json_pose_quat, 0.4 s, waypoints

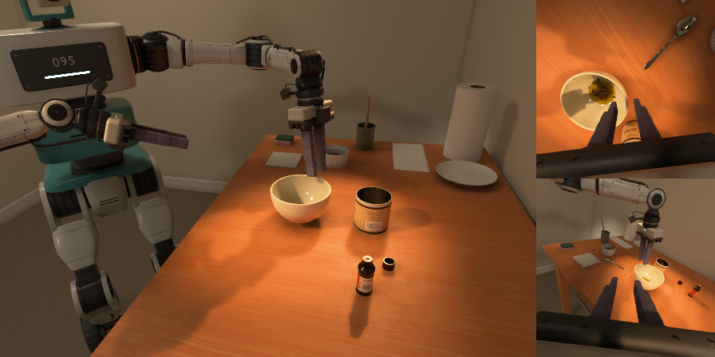R 375 199 207, 18 91 -38, 98 -14 12, 34. L 518 495 107, 19 -1 -98, -34 94 -7, 34. Camera 1158 26 508, -78 40 -47, 48 88 -5
{"right": {"position": [0.375, 0.199, 0.207], "rotation": [0.325, -0.604, -0.571, -0.452], "gripper": 0.034}, "left": {"position": [0.518, 0.495, 0.107], "rotation": [0.093, -0.177, 0.980, -0.021], "gripper": 0.034}}

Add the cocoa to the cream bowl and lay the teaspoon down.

{"left": {"position": [0.479, 0.515, 0.166], "rotation": [0.092, -0.177, 0.980, -0.022]}}
